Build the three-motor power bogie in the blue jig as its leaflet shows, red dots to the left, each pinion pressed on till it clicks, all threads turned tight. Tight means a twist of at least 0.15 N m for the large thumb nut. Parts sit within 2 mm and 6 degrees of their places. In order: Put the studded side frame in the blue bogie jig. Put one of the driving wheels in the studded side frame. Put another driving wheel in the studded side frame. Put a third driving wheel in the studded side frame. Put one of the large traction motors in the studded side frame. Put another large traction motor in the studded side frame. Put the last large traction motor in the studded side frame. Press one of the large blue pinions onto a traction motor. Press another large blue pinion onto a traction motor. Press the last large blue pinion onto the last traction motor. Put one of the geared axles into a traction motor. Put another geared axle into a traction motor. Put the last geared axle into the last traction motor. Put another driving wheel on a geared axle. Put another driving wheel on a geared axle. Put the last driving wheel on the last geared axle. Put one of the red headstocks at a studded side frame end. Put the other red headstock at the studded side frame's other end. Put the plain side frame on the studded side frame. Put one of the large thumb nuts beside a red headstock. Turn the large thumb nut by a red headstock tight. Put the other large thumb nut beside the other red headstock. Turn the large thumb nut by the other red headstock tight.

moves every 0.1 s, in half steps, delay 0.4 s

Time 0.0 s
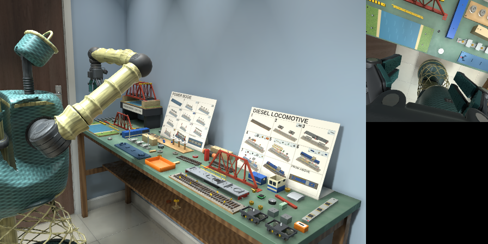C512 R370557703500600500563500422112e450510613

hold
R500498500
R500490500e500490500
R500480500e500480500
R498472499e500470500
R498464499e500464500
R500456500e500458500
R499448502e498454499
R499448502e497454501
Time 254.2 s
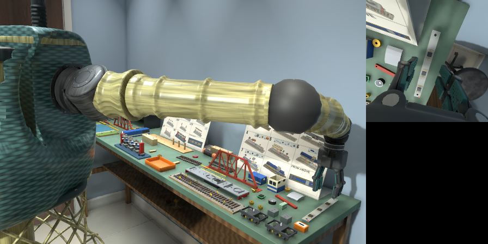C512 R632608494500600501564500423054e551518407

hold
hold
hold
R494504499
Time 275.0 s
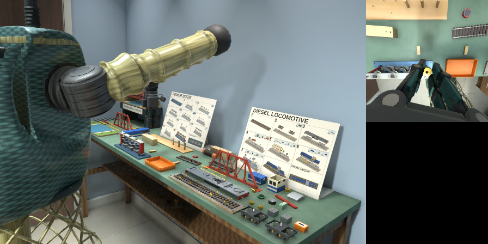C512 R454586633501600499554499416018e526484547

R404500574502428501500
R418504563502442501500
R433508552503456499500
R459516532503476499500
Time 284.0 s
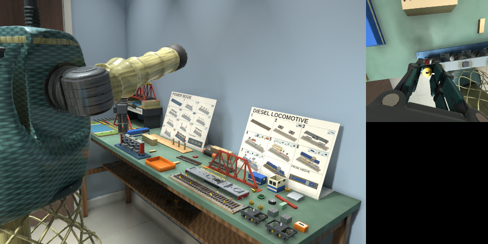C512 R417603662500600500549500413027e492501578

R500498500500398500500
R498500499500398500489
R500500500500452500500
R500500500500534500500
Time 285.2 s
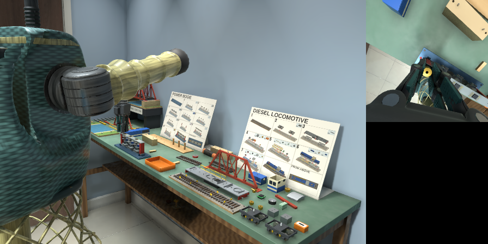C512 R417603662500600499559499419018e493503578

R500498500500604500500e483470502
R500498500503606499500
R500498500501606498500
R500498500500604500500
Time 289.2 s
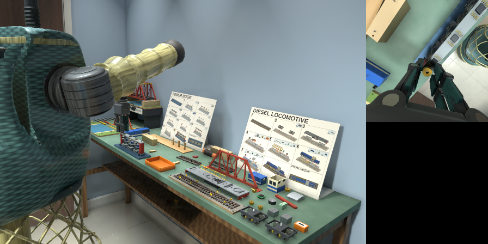C512 R417603662500600500467500405027e490497578

R500500500500398500500
R502500501500398500500
R500500500500398500500
R498500499501398498500
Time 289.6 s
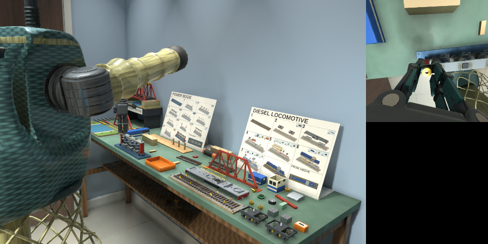C512 R416603662500600500544500410027e493502578

R498500499501398498500
R500500500498398499500
R500500500498436499489
R500500500500518500500
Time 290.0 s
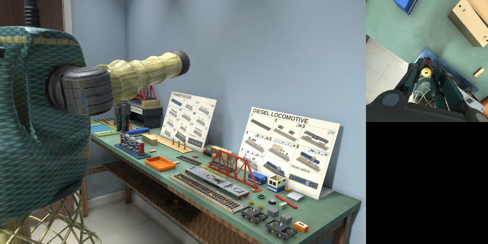C512 R417603662500600500597500476027e495506578

R498498499502580501500
R500498500500600500500
R500498500500602500500
R500498500500604500497
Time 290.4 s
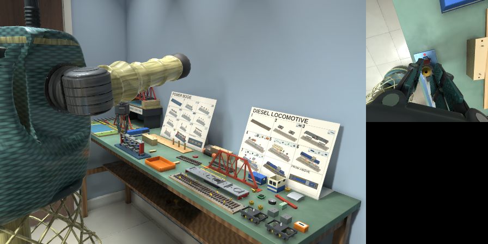C512 R417603662500600500600500502019e495508578

R500498500500604500497
R500498500500602500497e487472502
R500498500501602498497
R500498500503604499497
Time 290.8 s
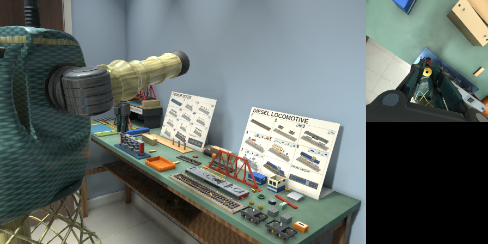C512 R417603662500600500566500425018e494505578

R500498500502604501497
R502498501500602500500
R500498500500602500500
R500498500501602498500
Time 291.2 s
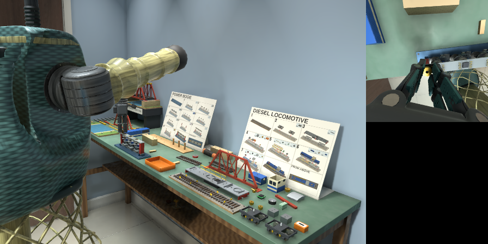C512 R416603662500600500505500400018e491499578

R500498500501604498497e476464502
R500498500501606498497
R500498500501608498500
R500498500501608498500
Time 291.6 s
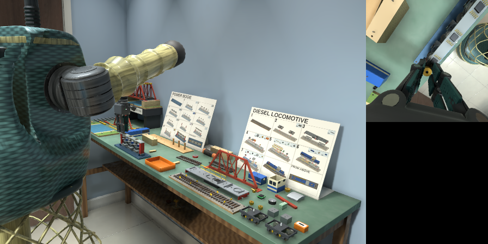C512 R417603662500600500426500433018e488494579

R500498500500606500500e470462499
R500498500500606500500
R500498500501608498500
R500498500501610498500
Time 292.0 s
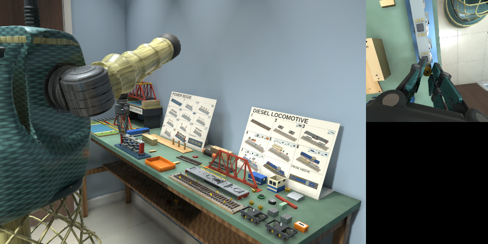C512 R417603662500600500400500507018e483487579

R500498500501612498500
R500498500501612498500e449458501
R500498500500612500500
R500498500500614500500
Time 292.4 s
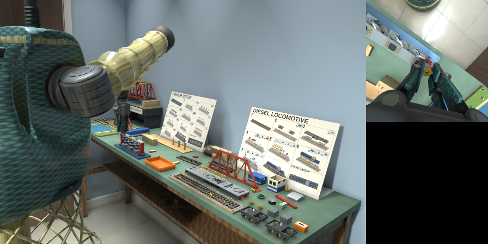C512 R417603662500600500438500578018e475479579

R500498500500614500500e436462498
R500498500501578498500
R500498500501530498500
hold
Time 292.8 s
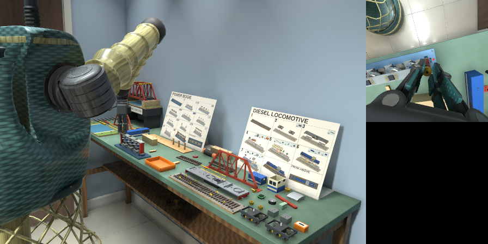C512 R417603662499600500519500598018e465471579

hold
hold
R498498499501450498510
R500498500501400498508
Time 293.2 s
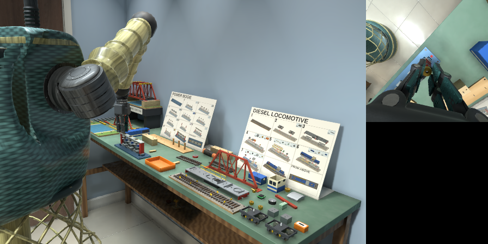C512 R417603662500600500542500591018e459468579

R502498501500384500500
R501502498498386499500e556538500
R498502499500388500500
R498500499500388500500e544536500
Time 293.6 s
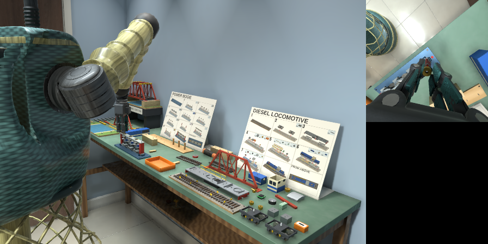C512 R416603662500600500506500600027e464471579

R500500500500390500500
R500500500500392500500
R500500500498392499500
R500500500498394499500e529534498
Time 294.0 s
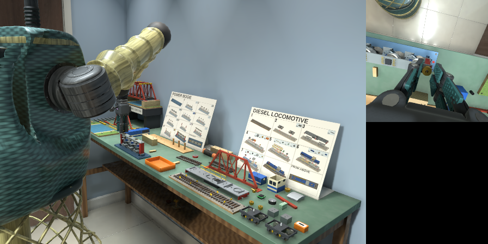C512 R416603662501600500428500570027e475479579

R500500500499394502500
R500500500499392502500
R501502498500394500500e522528499
R498500499500396500500
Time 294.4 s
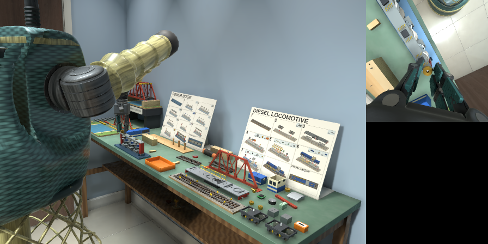C512 R417603662501600500400501496027e483487579

R498498499500396500500
R500500500500398500500
R500502500500398500500
R500500500500398500500
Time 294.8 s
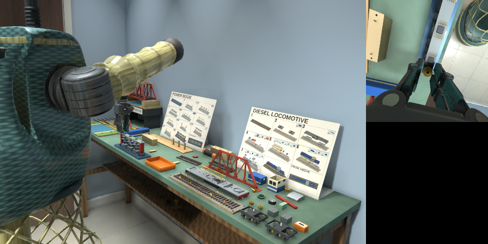C512 R417603662500600500434500425027e488494578

R500500500498398499500
R500498500500398500500
R500500500500396500500e507516500
R498500499500396500500
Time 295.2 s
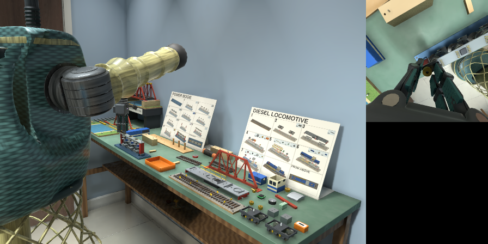C512 R417603662500600500506500400027e492501578

R498500499500398500500
R500500500498398499500
R500500500498398499500
R500500500500398500500
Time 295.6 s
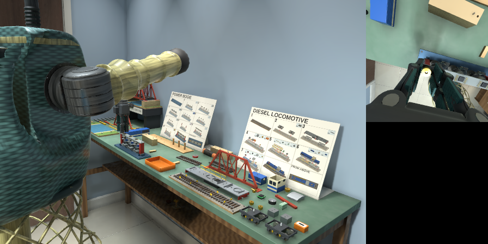C512 R417603662500600500574500433027e494505578

R500500500500436500489
R500500500500518500500
R498500499500580500500
R500500500500600500500
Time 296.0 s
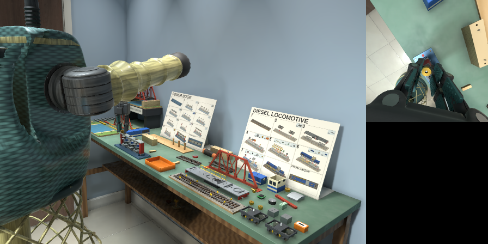C512 R417603662500600500599500510027e496509578

R500500500500602500500
R500500500501604498497
R500500500501604498497
R500500500502602501497e491472499
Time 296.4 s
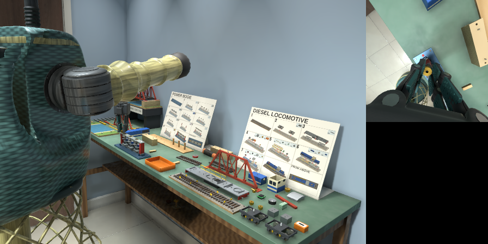C512 R417603662500600500590500456018e495507578

R500500500502602501500
R500500500500604500500
R500500500500604500500
R500498500500602500500
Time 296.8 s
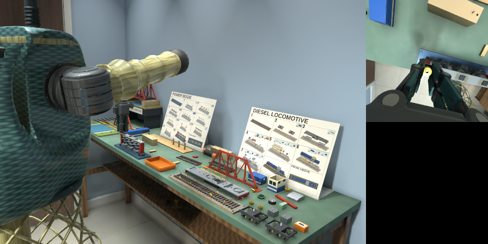C512 R417603662500600500542500409018e493503578

R500498500501602498500
R500500500501602498500
R500498500500604500500
R502498501500606500500e478466501
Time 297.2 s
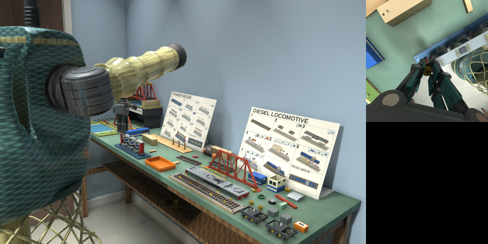C512 R416603662500600500466500406018e490498578

R502498501501606498500
R500498500501608498500
R498500499501608498500
R500500500500608500500
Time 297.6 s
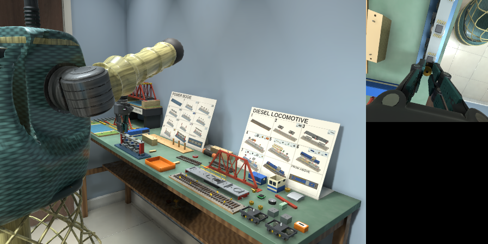C512 R417603662500600500406500467018e486492579

R500498500500608500500e463460500
R500500500501608498500
R500498500501612498500
R500498500501612498500
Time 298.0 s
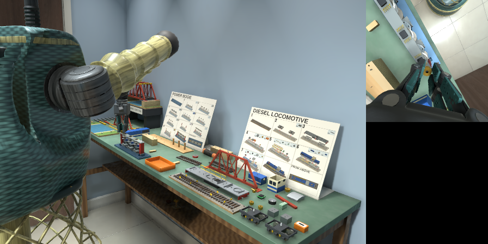C512 R417603662500600499411500546018e481485579

R502498501500612500500
R500498500500614500500e443460499
R500498500501614498500
R500498500501578498500
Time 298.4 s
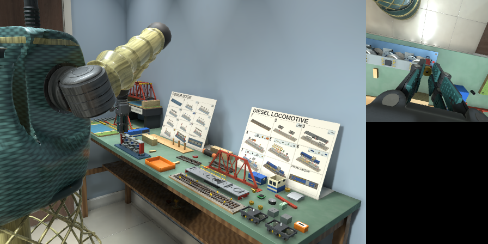C512 R417603662500600500476500597018e471476579

R500498500501530498500
hold
R502498501500500500500
hold
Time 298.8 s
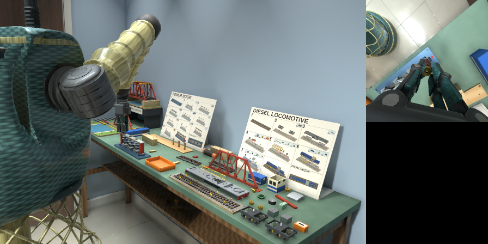C512 R417603662500600500539500592018e461469579

R500498500500496500508
R500498500500460500500
R498500499500414500500
R501502498500390500500
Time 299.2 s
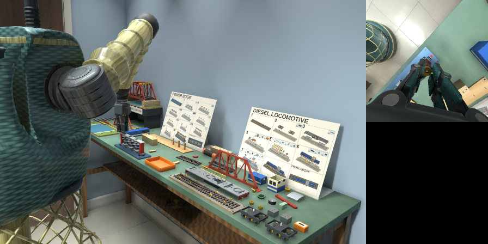C512 R417603662500600500541500591018e460469579

R500502500500386500500e550536501
R500500500500388500500
R498500499500388500500
R500500500500388500500
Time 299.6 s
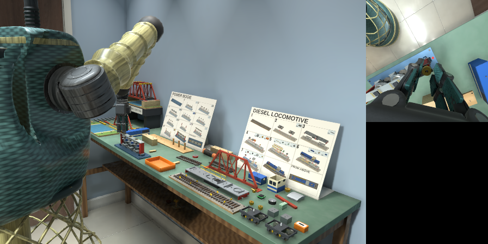C512 R417603662500600500478500598027e469474579

R500500500500392500500
R498500499500392500500e529530498
R498500499500392500500
R500500500500392500500
